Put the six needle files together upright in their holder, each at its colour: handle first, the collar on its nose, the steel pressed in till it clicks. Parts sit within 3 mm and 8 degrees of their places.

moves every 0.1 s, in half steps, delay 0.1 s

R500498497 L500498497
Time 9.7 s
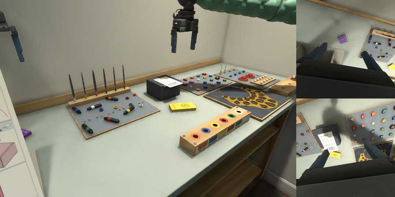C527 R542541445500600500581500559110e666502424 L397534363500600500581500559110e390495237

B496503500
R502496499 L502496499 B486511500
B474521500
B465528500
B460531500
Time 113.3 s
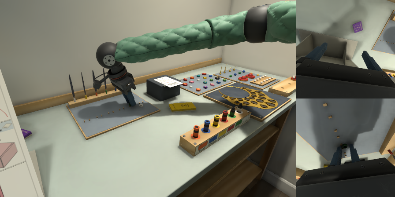C527 R485586404527594520441500581025e595510396 L396534331500600500581500559110e388494205

hold
R502498499500500500484
hold
hold
hold
hold
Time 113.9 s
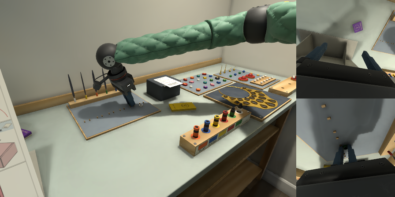C527 R485587403528594520441500581015e594510396 L395534331500600500581500559110e388494205

R504496499500500500494
R504492499500500500504
R503482500
R509474496501506502500
R523470491500518503500e504494502
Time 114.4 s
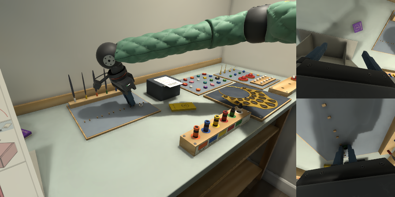C527 R485585404528594520441500581015e595509396 L396534331500600500581500559110e389494205

R543470484499528506500e526496506
R564470476497534507500e550500508
R587470470496538505500
R596474466498538504500
R599478464498538504500
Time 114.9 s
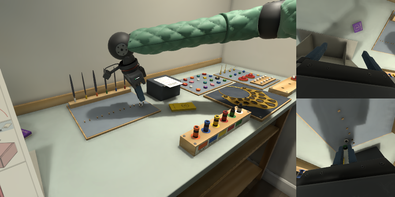C527 R498578399528595512464499593015e609507398 L396534331500600500581500559110e389494206

R603478461497538502500
R602480464497536500500e582502498
R604480463497536500500e590498495
R604482463497536500500
R607484461497538500500
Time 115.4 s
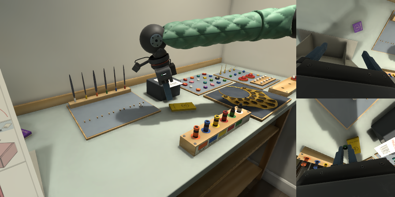C527 R524573389528596502497499600015e635506398 L396534331500600500581500559110e388494205

R604484463497536500500
R604486463496536498500
R604488463498538497500e590496475
R602490464497538495500e588492472
R593492465497536495500
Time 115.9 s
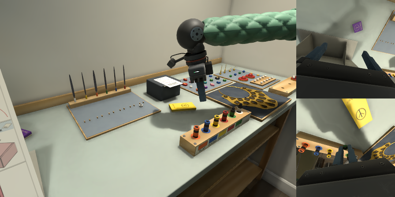C527 R552570379527596490531501595015e663506393 L396534331500600500581500559110e388494206

R587494467498536494500
R569500473498534494500
R549506480498530494500
R528506487499520496500
R511502495499510498500
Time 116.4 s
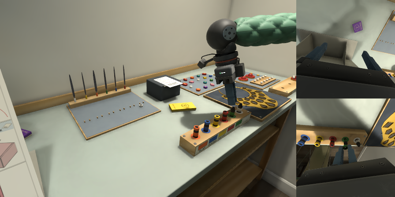C527 R573569371527594480559500580015e684505384 L396534331500600500581500559110e389494206

hold
hold
R500498497
hold
hold
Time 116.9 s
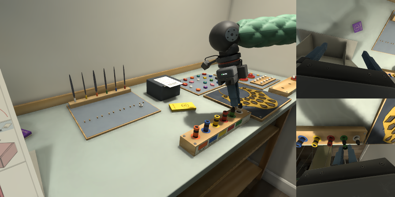C527 R574570371527594478563500578015e685506383 L396534332500600500581500559110e389494206

R499498496
hold
hold
hold
R499498498
R499502498
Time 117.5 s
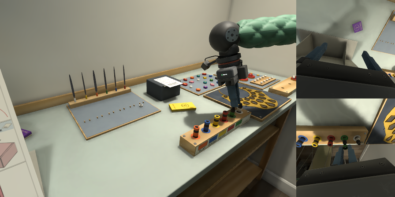C527 R574570370527594478563500578015e685506383 L396534332500600500581500559110e389494206

R499504498
R500504497
R502506499
R502506499
R500506497
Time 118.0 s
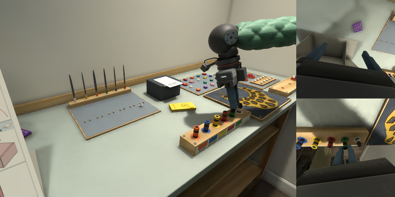C527 R574572371527594478563500578015e685506383 L396534332500600500581500559110e389494206

R500504497
R500502497
hold
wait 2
R502496499500502500511
hold
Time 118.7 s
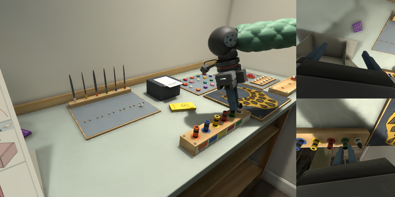C527 R574574370527594478563500578015e685507384 L396534332500600500581500559110e389494206

hold
hold
R497490500
R490476503503502500500
R467472509503504500500
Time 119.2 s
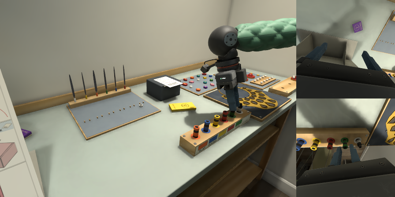C527 R573573371526594478564500577026e685507384 L396534332500600500581500559110e389494206

R435480519500508500500e428498534
R410492529500510500500e404504541
R398498536500510500500e390508542
R395502536500508500500e389514537
R398504536501508502500e394514531
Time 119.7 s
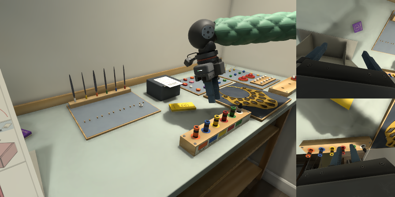C527 R555569377525594477569500573026e668506391 L396534332500600500581500559110e389495206

R398506533501508502500e389510527
R400510535501508502500
R400512535501508502500
R402514535501508502500
R402514535500508500500
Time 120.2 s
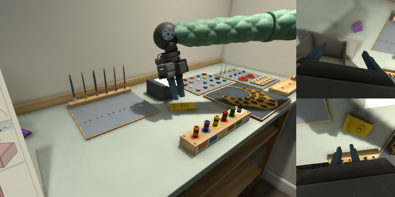C527 R527572387523594475574500567026e641509397 L396534331500600500581500559110e389494206

R402516535500508500500e387516504
R406518533501508502500e392510501
R420518530503508500500e406516496
R439520524503508500500e422518494
R457520516501506502500
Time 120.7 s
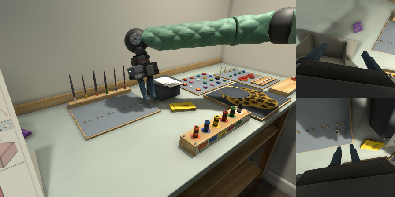C527 R502577397522594473579499561026e616512398 L395534331500600500581500558110e388494205

R479514508501504502500
R495506503
hold
hold
hold
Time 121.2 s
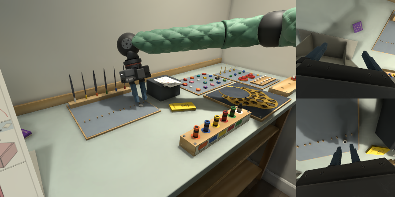C527 R495581399521594473581499559026e609513398 L396534331500600500581500559110e389494205

hold
hold
R504496502
hold
hold
hold
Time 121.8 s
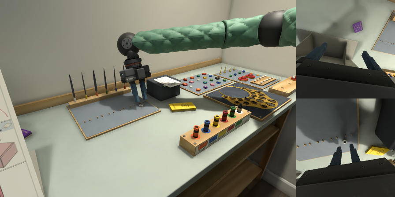C527 R495581399520594473581499559026e610513398 L396534331500600500581500559110e388494205

R503510500
R502522503498500501500
R502526503
R503518500
R503512498
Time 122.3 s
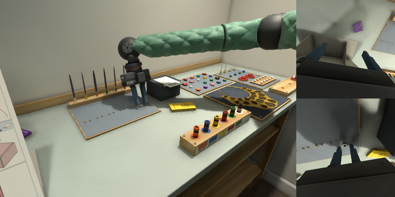C527 R495585400520594472581500559026e609516398 L395534331500600500581500559110e388494205

R502504499
R502500499
hold
R502498499500500500484
hold
hold
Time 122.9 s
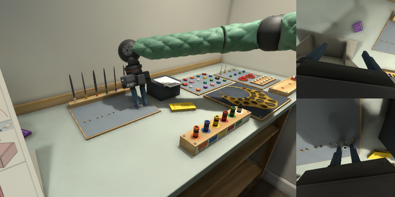C527 R495587400520594472581500559026e609517397 L396534331500600500581500559110e388494205

hold
R504494499
R511484492501500502494
R523470481501500502504
R548464471
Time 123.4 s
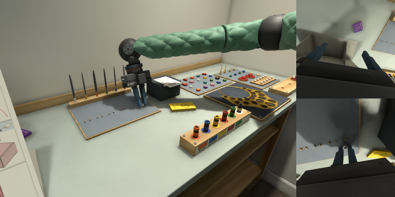C527 R496585398520594473581500559015e610516398 L395534331500600500581500559110e388494205

R573464465e560488504
R589466463e576486503
R596468466e580490499
R600472471e583496495
R603474473e587494492
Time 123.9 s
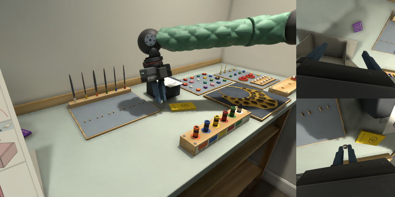C527 R517576390519594473581500559015e630512398 L396534331500600500581500559110e388494205

R605478474e585490488
R606478476
R603480478
R605482479
R605482479
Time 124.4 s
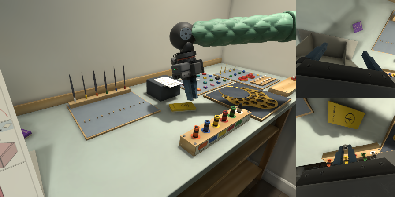C527 R544571383519594473581500559015e657508394 L396534331500600500581500559110e388494205

R605484479
R604488480
R603490483e585484461
R594494484
R578498486
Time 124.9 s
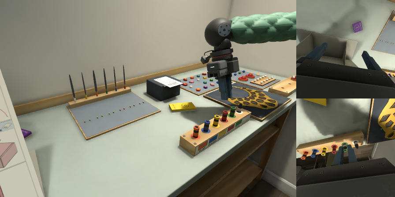C527 R572568378519594473581500559015e685505384 L396534331500600500581500559110e389494206

R556506489499500498500
R537508493
R517506496
hold
hold
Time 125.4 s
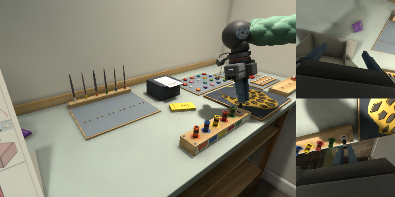C527 R583570377520594472581500559015e697504376 L396534332500600500581500559110e389495206

R500496497
hold
hold
R498496497
hold
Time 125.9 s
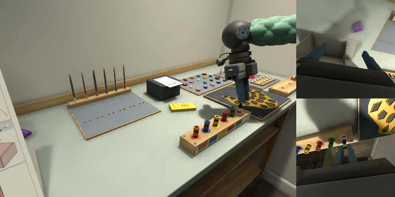C527 R584570377520594472581500559015e698504376 L396534332500600500581500559110e389495206

hold
hold
R499496498
R498498501
R498500501502500499500
R499502498
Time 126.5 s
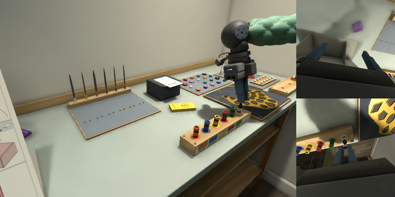C527 R583570377520594472581500559015e697504376 L396534332500600500581500559110e389495206

R500504497
R500504497
R500506497
R500506497
R502506499
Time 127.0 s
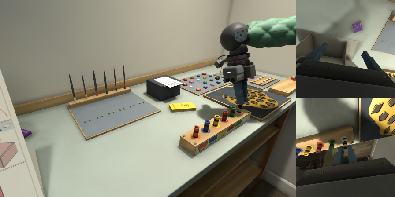C527 R583572377520594473581500559015e696505377 L396534332500600500581500559110e389495206

R500504500
R499502498
hold
hold
R500496497
R500496497500500500511
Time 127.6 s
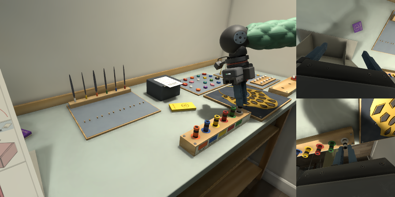C527 R583573377520594473581500559015e696505377 L396534332500600500581500559110e389495206

hold
hold
hold
R499494498
R493482500501500502500
R483470504504500502500
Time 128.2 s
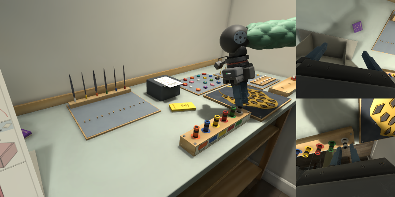C527 R583573377520594473581500559026e696505377 L396534332500600500581500559110e389495206

R454468515506500505500
R425472529509500506500
R407480535508500504500e408500551
R402484538506500505500
R402486538507500507500
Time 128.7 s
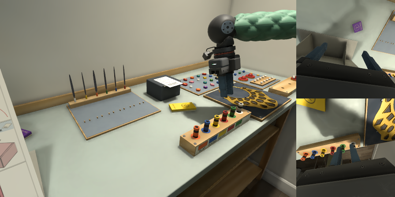C527 R568567383517596478581500559026e684504384 L396534332500600500581500559110e389495206

R400488539509500506500
R400490539509500506500
R401492541506502505500e398502533
R401492541506502505500e400498529
R400492542509500506500
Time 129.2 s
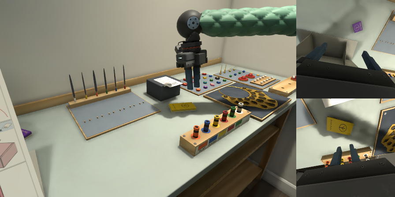C527 R541565394512598483581500558026e661505393 L396534332500600500581500558110e389494206

R405496543509500506500
R407498545506500505500
R405500546506500505500
R405500546509500506500e401502509
R407502549509500506500e399498506
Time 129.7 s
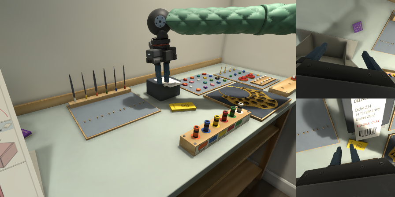C527 R514564407508599489581500558026e636506398 L396534331500600500581500559110e388494206

R408502551509500506500
R412506553509500506500
R413510554507500507500
R425512553507500507500
R440514550506500505500e417512490
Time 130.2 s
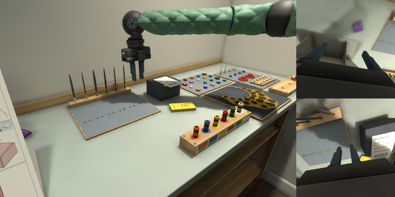C527 R489566421503600496582500558026e612506399 L395534331500600500581500559110e388494205

R459512542508500504500e433506492
R473510531
R490506517
hold
R504498499501500502500
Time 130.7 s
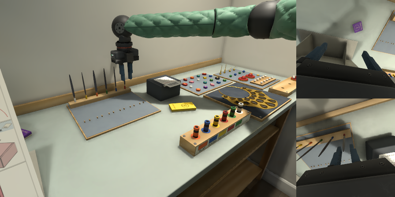C527 R477570430501600500582499558026e600507397 L395534331500600500581500559110e388494205

hold
R501498502
R495502513
R487506524
R487506524
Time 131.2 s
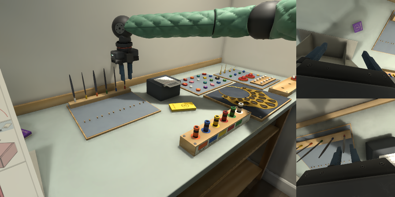C527 R477570432500600500582500558026e600507397 L396534331500600500581500559110e388494205

R491504519
R494502512
R496498505
hold
hold
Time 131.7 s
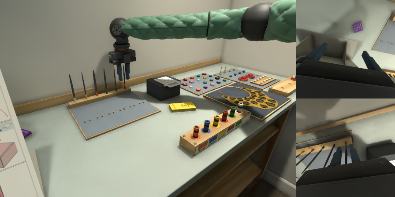C527 R474572436500600500582500558026e595508396 L396534331500600500581500559110e388494205

R504498499501498502474
hold
R503498500500500500500
hold
R502494499
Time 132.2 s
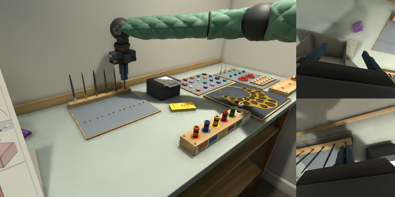C527 R474572436500600501581500558005e595508396 L396534331500600500581500559110e388494205

R502476499
R507458495
R522452479e511484502
R541462461e533490506
R563466443e556492509
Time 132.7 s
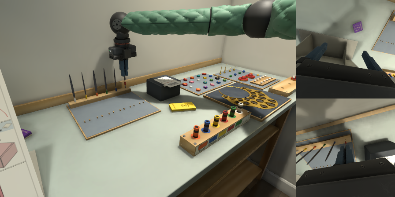C527 R475566435500600501581499558005e598505397 L395534331500600500581500559110e388494205

R577474433e570496509
R585478430e578504506
R589480429497500500500e578504503
R589482429e579500500
R589484429e579502497
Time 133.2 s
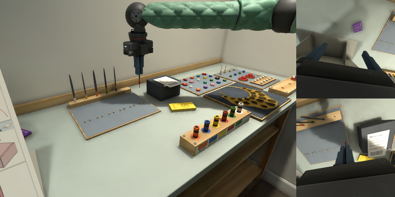C527 R495559418500600501581500558005e621502399 L396533331500600500581500559110e388494205

R589484429e573502495
R590486431e573502492
R589488432e576502490
R590488431e577502487
R590486431e577502484
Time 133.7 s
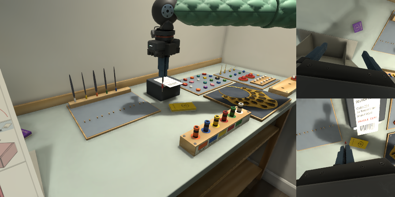C527 R518556399499600501581500558005e645501397 L396534331500600500581500559110e388494205

R589488432e573500482
R589492432e569500480
R592492429
R589494432
R587496433
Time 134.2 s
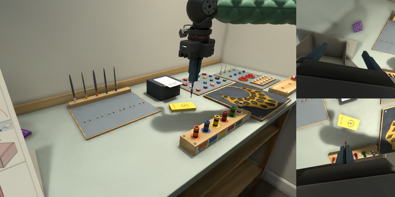C527 R542553381499600501581500558005e668500391 L396534331500600500581500559110e389495206

R584500438
R570502447e555496473
R553506460
R533508474
R517506486
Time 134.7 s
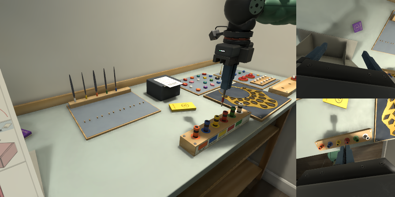C527 R562554366500600501581500558005e687500383 L396533331500600500581500559110e389495206

hold
hold
hold
R500502497
R499506496
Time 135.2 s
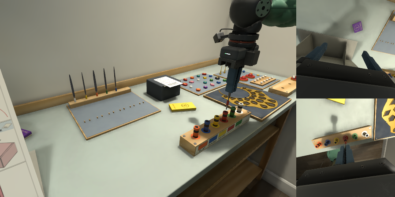C527 R564555365500600500581500558005e689500382 L396534332500600500581500559110e389495206

R499510496
R500512497
R502514499
R502516499
R502516499
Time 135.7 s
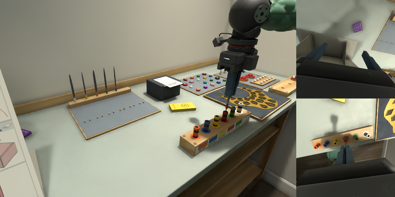C527 R564559364500600500581500558005e689501382 L396534332500600500581500559110e389495206

R500518497
R500516497
R500520497
hold
hold
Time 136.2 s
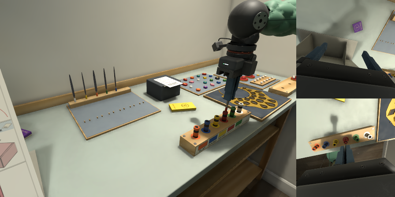C527 R563562364500600501581500558006e688503382 L396534331500600500581500559110e389495206

R502508499
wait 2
R502506499
R502502499
R502498499
R500492497
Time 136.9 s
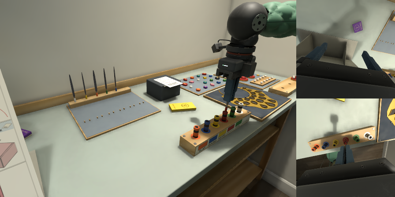C527 R563563364500600500581500558005e688503382 L396534331500600500581500559110e389495206

R500490497
hold
hold
hold
R502502499
R502506499500500500521
